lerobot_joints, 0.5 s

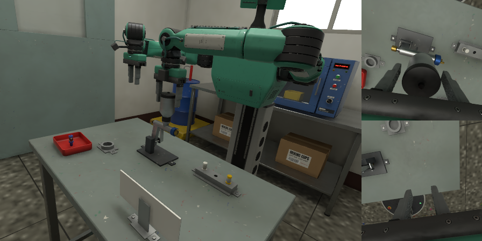R joints 90 66 -77 117 95 -101 52, 496 -337 259, 1 0 -100, 0 -100 0, 36. L joints 99 10 -93 92 99 -89 -94, 544 -60 240, 0 1 -100, -9 100 1, 78. Torso joints 634. Base. Camera 1076 466 436, -72 -61 -34, -67 73 10
{"right_j1.pos": 89.6, "right_j2.pos": 66.2, "right_j3.pos": -77.3, "right_j4.pos": 117.4, "right_j5.pos": 95.2, "right_j6.pos": -100.6, "right_j7.pos": 51.8, "right_grip.pos": 33, "left_j1.pos": 99.3, "left_j2.pos": 10.4, "left_j3.pos": -93.1, "left_j4.pos": 91.7, "left_j5.pos": 99.1, "left_j6.pos": -88.6, "left_j7.pos": -94.0, "left_grip.pos": 71, "t1.pos": 634.3, "forward.pos": 0.0, "left.pos": 0.0, "turn_left.pos": 0.0}

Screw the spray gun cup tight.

{"right_j1.pos": 89.6, "right_j2.pos": 66.2, "right_j3.pos": -77.3, "right_j4.pos": 117.5, "right_j5.pos": 95.2, "right_j6.pos": -100.6, "right_j7.pos": 51.7, "right_grip.pos": 33, "left_j1.pos": 99.9, "left_j2.pos": 10.3, "left_j3.pos": -92.4, "left_j4.pos": 91.3, "left_j5.pos": 99.8, "left_j6.pos": -89.6, "left_j7.pos": -94.9, "left_grip.pos": 82, "t1.pos": 634.4, "forward.pos": 0.1, "left.pos": 0.1, "turn_left.pos": 0.0}
